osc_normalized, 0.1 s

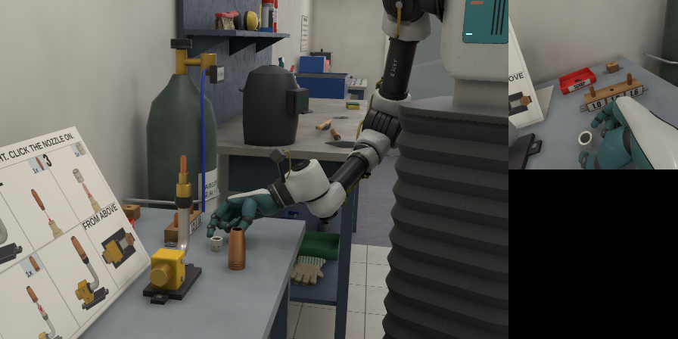R 352 -409 850, 77 -2 -64, -2 -100 0, 26, tips 15 19 124, 15 75 125, 6 43 75, -10 40 67, -21 39 60. Base. Camera 1182 364 1256, -75 -62 -23, -64 77 2

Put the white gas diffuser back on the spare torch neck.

[0.009, 0.000, -0.007, 0.000, 0.000, 0.000, 0.47, 0.000, 0.000, 0.000, 0.000, 0.000, 0.000, 0.000, 0.000, 0.000, 0.000, 0.000, 0.000, 0.000, 0.000, 0.000, 0.000, 0.000, 0.000]
